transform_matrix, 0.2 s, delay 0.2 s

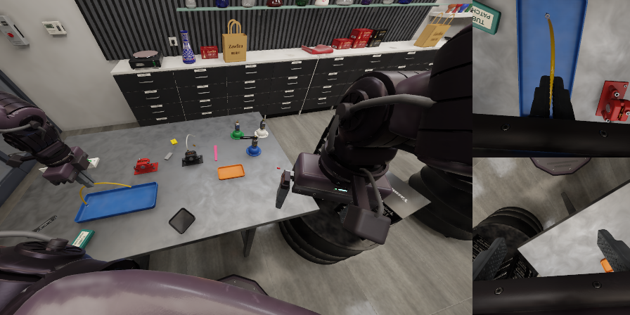R 295 -87 317, 0 0 -100, 0 100 0, 110. L 303 584 147, 0 0 -100, 89 45 0, 3. Base. Head 14 47. Camera 130 21 605, 66 16 -74, 24 -97 0
right matrix: -1.000 0.001 -0.002 0.295 0.001 1.000 -0.001 -0.087 0.002 -0.001 -1.000 0.317; gripper: 0.110
left matrix: -0.449 0.894 0.003 0.303 0.894 0.449 0.000 0.584 -0.001 0.003 -1.000 0.147; gripper: 0.003
base: 0.000 0.000 0.000
head: 0.245 0.823

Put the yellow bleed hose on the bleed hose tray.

right matrix: -1.000 0.001 -0.001 0.295 0.001 1.000 -0.001 -0.086 0.001 -0.001 -1.000 0.316
left matrix: -0.454 0.891 0.003 0.310 0.891 0.454 0.000 0.563 -0.002 0.003 -1.000 0.096; gripper: 0.000
